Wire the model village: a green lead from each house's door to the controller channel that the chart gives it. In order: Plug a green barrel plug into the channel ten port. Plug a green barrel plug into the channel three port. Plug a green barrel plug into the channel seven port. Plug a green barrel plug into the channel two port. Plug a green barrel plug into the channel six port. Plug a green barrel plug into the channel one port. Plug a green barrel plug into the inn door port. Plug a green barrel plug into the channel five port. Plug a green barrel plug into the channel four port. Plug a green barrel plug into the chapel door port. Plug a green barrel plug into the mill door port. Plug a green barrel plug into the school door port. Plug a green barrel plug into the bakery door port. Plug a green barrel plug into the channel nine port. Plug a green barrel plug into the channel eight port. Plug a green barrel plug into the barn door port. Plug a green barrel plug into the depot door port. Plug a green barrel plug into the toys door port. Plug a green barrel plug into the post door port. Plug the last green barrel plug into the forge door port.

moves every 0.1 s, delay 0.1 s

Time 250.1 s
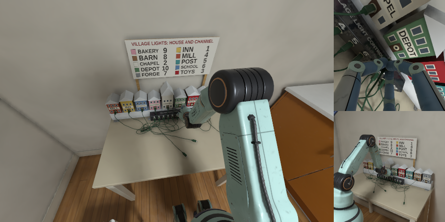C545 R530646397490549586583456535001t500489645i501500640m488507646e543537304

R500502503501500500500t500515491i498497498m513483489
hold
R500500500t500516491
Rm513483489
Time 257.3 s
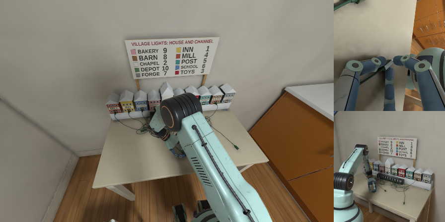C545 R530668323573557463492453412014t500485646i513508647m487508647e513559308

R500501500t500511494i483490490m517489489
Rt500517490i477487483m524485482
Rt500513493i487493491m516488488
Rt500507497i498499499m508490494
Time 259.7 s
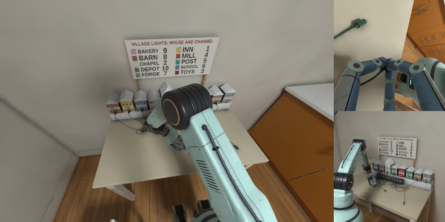C545 R531651329581557485511461409002t500487645i502501640m489507646e514545299

R506489513505472493500t500517491i490494493m518483486
R507490515505471494500t500519489i488493491m521482483
R509491517504470495500t500521487i486492488m523481480
R511491519503470495500
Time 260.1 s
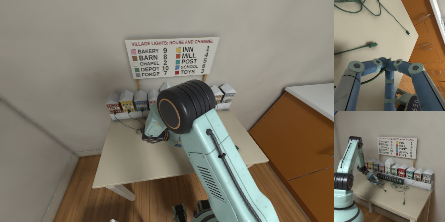C545 R535646337583549525546465418001t500488645i501500640m489507646e513539293

R511491521503471496500i487492489
R512492524502471498500t500520488
R515493528501470499500
R517493532501470501500
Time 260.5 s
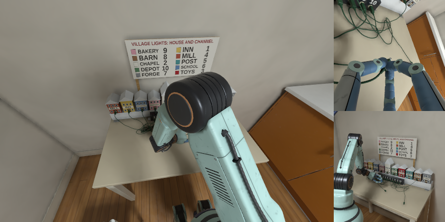C545 R540643349566545560575464445001t500488645i500500640m489507646e520532291

R518493535500471502500
R518495537500472503500
R518496539500474503500
R518498541499475502500
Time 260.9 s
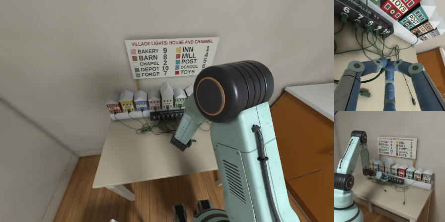C545 R546641366534547581592468480001t500488645i500500640m489507646e536528292

R518499542499475499500
R518501543498475497500m523480481
R517504544498475495500
R516506545498476493500
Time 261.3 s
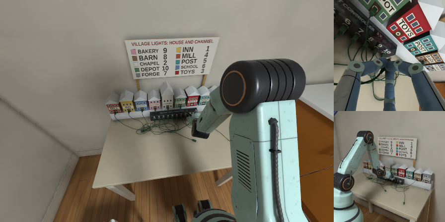C545 R551641385505549587592464515001t500488645i500500640m489507646e550530297

R513509541499481493500
R509510534501487495500
R504509525501493497500
R502507516501497499500
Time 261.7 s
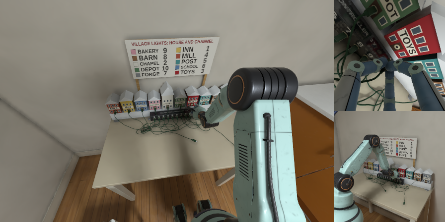C545 R554645399490550586583457534001t500488645i500500640m489507646e556537305

R501503508t500518489i490493491m519480483
R501501503t500514493i494496496m514483488
hold
hold
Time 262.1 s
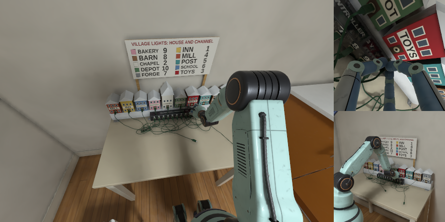C545 R555646402490549587583456535001t500487645i501500640m489506646e557539306

R499499507502499500500t500515492
R499498513504497500500
R499499514
R500500511502499501500
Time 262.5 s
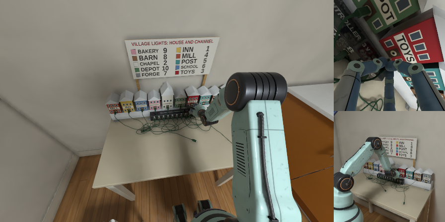C545 R554646406487546588582455535001t500487646i500500640m489506646e557541308

R499500509
R499500508
R499500507
R499500507
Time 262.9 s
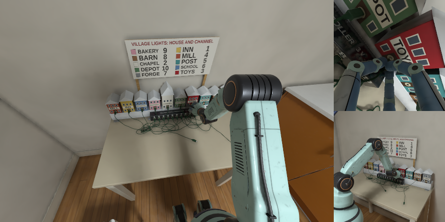C545 R554646409487545588582456535001t500487646i500500640m489506646e557543309

R499500508t500518490i493495494m517482486
R499501509t500520488i491494492m520481483
R499501510t500522486i489493490m523480480
R499501510i489494491
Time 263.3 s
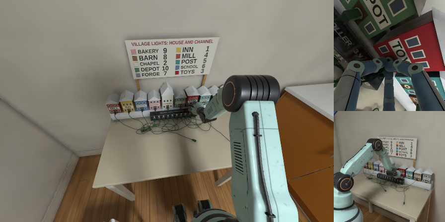C545 R553646412487545588582456535001t500487645i500499639m489505646e557544310

Rt500521487
Rt500520488i488493490m527486479
hold
hold
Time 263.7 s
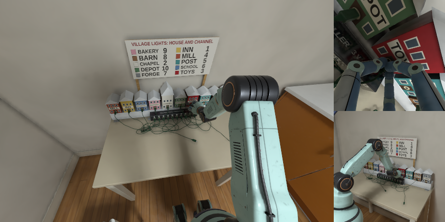C545 R553646412487545588582456535001t500487645i500500639m489506646e557544310

R499501503t500510495i493496496m514491492
R500500500t500499500i500499500m499499500
R500500499t500498500i502501500m497500500
R500500499t500496500i504502500m496501500
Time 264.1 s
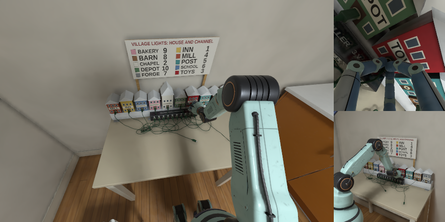C545 R553646411487545588582455535003t500486645i500500639m488508646e557544310

hold
R500499498
R501495493i503502501m498501500
R501490485499501500500t500499501i508505504m498501500
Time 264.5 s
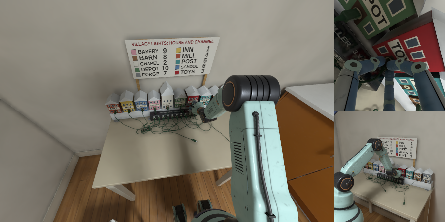C545 R554645410487545588582455535010t500483645i504502639m485509646e557543309

R498486472499506503500t500498501i510506505m498501500
R493483462501512506500i510506505
R488486459503519507500i507504504
R485490459504525507500t500499500
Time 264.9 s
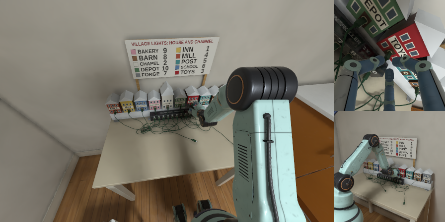C545 R551638396498543590590462520020t500481646i515508645m483510646e552533301

R483495460505528504500
R483500463504528500500
R483503466503529497500i501501500
R483505469503530496500
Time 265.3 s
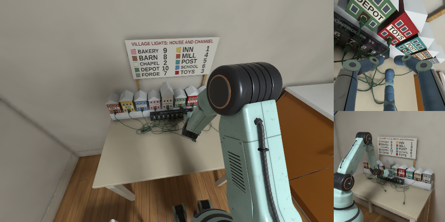C545 R546637379535537586591464479022t500480646i516509646m483510646e536532297

R482508471502531496500
R483510473501533497500
R484510477500534499500
R486511481499534501500
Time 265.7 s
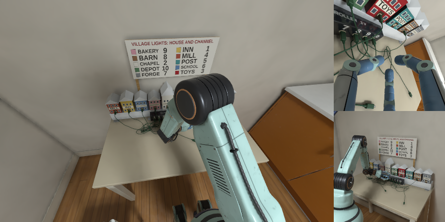C545 R540640366572534561570461439023t500480646i517510646m483510646e519541298

R488512483498534504500
R490512485498533507500
R491512488496532509500
R493512489495531510500
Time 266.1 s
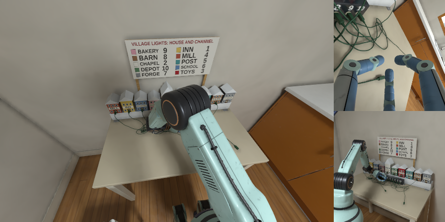C545 R536645358588543519536463414023t500480646i517510646m483510646e514550303

R495514491494530511500
R497515492493528512500
R498518492493523510500
R500520493493517507500
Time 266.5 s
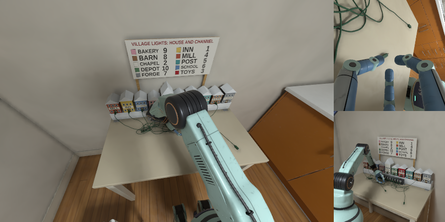C545 R534653353580556479506457410023t500480646i517510646m483510646e517559310

R502520494495510504500
R503516497497504501500
R502509498
hold
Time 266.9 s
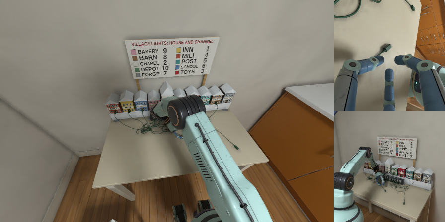C545 R535659351576557468499452412023t500480646i517510646m483510646e518565313

hold
hold
R513502497500502500500
R525504494500505500500
R527507494500506500500
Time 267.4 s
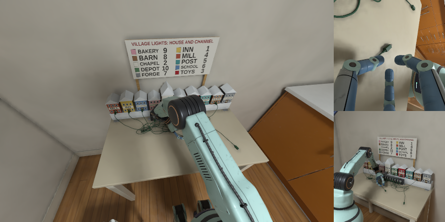C545 R539660349575557466497453412023t500480646i517510646m483510646e521564314

R523509495499505500500
R517513496499503500500
R512514497500502500500
R507512498
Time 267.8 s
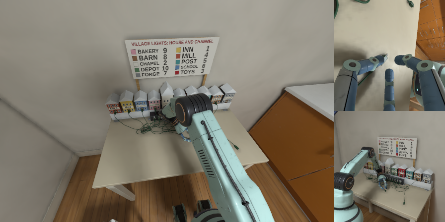C545 R548665347573557461491452413023t500480646i517510646m483510646e525566317

R503510499500501500500
hold
R500502500
Rt500497501
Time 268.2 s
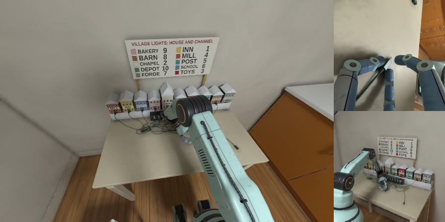C545 R549668347572557461490452413022t500482645i517510646m483510646e525568317

Rt500497502
Rt500501502i497498501m504498501
Rt500502501m504498500
R500502499t500503501i496498500m504498500
Rt500501499i496498498m504498498
R500501500t500507496i488493493m512493493
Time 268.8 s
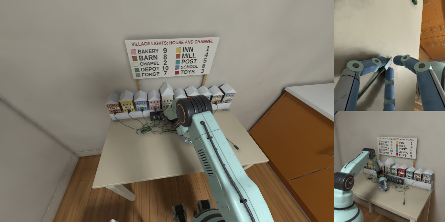C545 R549668347572557461490452413014t500486646i514508647m486508647e525568317

Rt500513493i482489488m519488488
Ri485491491m516489490
Rt500508497i498499499m507491495
Rt500509496i498499499m509489494
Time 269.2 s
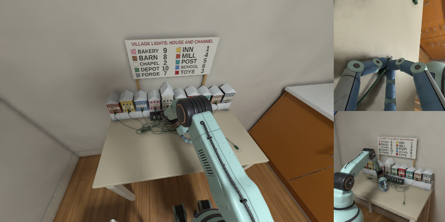C545 R549668347572557460490452413003t500488645i503502641m491508645e525568318

Ri497498499m510488493
Rt500508496i498499499m508489493
Rt500507496i499500500m507489494
R500499500t500507497i501500500m506489495
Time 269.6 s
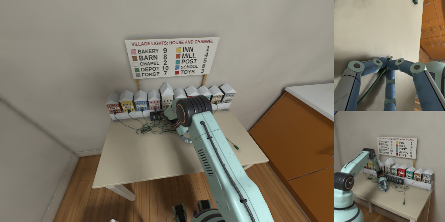C545 R549668347572557460490452413003t500488645i503502641m490508645e525568318

R499494500t500506497i501501501m505489495
R498488501
R498483501t500505497i502501501m502492497
R498481501t500504498i504502502m501494498
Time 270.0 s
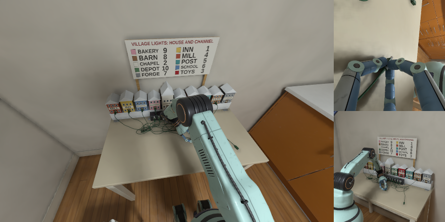C545 R548665347572557461490452413005t500487645i504503642m489507645e526565316

R498487501
R499496500i502501501m503494498
Rt500505498i499500500m504493497
Ri498499499m505493497
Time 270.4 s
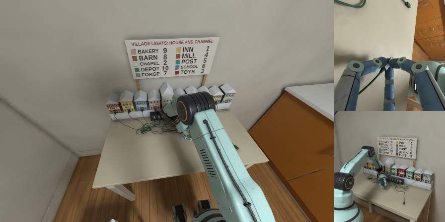C545 R548660347572557460490452413008t500486645i507504643m487507646e526563315

R500499500t500506497i497498498m507492495
R501492501501499500500t500509496i495497497m510490494
R502485503503498499500i495497497
R503482505504492496500m510490494
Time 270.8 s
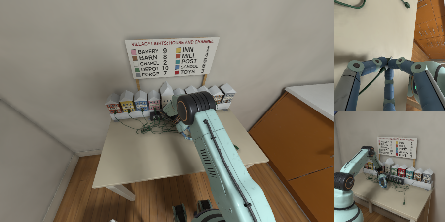C545 R548658348573557462491453412004t500487645i503502641m488507646e526560314

R505482506505484492500t500509496
R506485507505477489500t500510495i498499499m511489492
R507487508505473488500t500513493i495497497m514487490
R508489508504472489500t500515492i493496495m516486488
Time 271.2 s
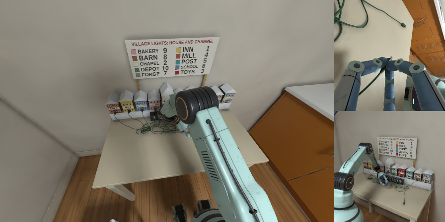C545 R551650352586549487510459409003t500487645i502501640m489507646e522552309

R509491509502471490500t500517491i491494493m519484486
R511491511502471491500t500519489i489493491m521483483
R512491512501470493500t500516491i491494493m518484486
R514492514501470495500t500518489i489493491m520482483
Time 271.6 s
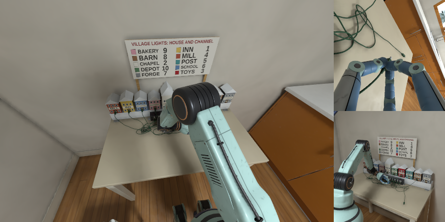C545 R556646358589536528542459419001t500488645i501501640m489507646e523545304

R516492516500470498500t500520487i487492489m523481481
R518492518500469501500
R519493521500470504500
R520494523499471506500
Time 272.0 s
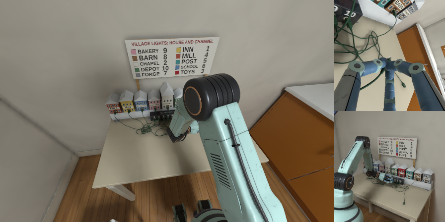C545 R562642366568535565573459446001t500488645i501500640m489507646e534537301

R521494525499473506500
R521496526499475506500
R522497529498475505500
R522498530497475502500
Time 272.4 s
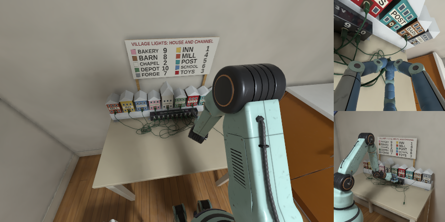C545 R569641378534541585592465480001t500488645i501500640m489507646e551532299

R521500531496475500500t500520488m522480481
R519503532495475497500
R518505533495476494500
R516507533497480493500
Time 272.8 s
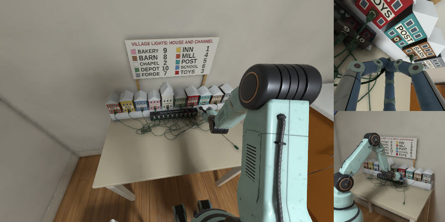C545 R576642392503547588591463517001t500488645i501500639m489507646e565534301

R513509531498485493500
R507509525500492495500
R502507517501497498500
R500504508t500518489i490494492m519480483
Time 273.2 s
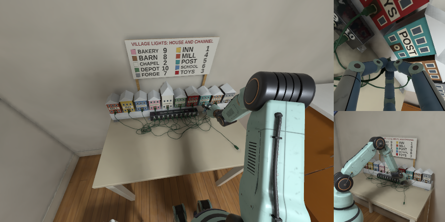C545 R579646404490549586583456534001t500488645i501500639m489507646e569541306

Rt500514492i495496496m514483488
hold
hold
R500499507502500501500i495497496
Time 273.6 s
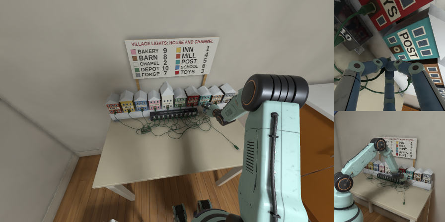C545 R579646405490549587583456534001t500487645i501500640m489506646e570542307

R499498514504500501500
R499499514
R499499511502500500500
R499500508
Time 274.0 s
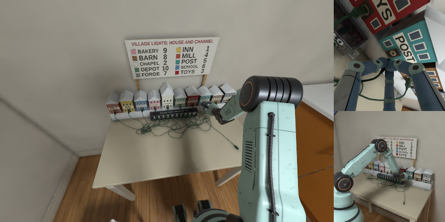C545 R579646410490546588584456533001t500487645i501500639m489506646e570545309

R499500508
R498500508
R498500507
R498500508t500516491i494496496m515482487
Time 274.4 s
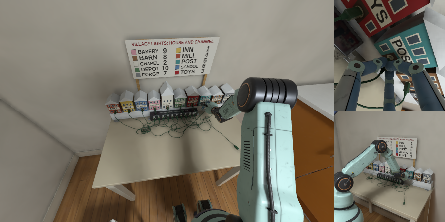C545 R578646413490545589584456532001t500487645i501500639m489506646e569546310

R498500509t500518489i492495494m518481484
R498501509t500521487i490494492m521480482
R499501510i489494491m522480481
R499501509t500522487i490494492
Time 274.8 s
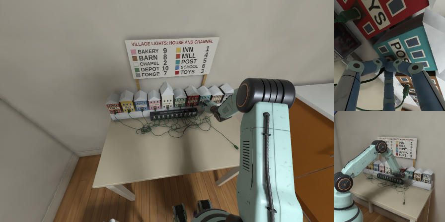C545 R578646415490545589583456532001t500487645i500499639m489505645e569547311

hold
Rt500520488i488494490m527486480
hold
Rt500516492i491495493m521489486
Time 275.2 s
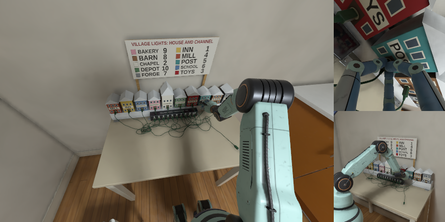C545 R578646415490545588583456533001t500487645i500500639m489506645e569547311

R499501503t500505498i497498498m507495496
R500500500t500498500i501500500m498499500
R500500499t500496500i503501500m496500500
R500500499t500496500i504502501m496500500
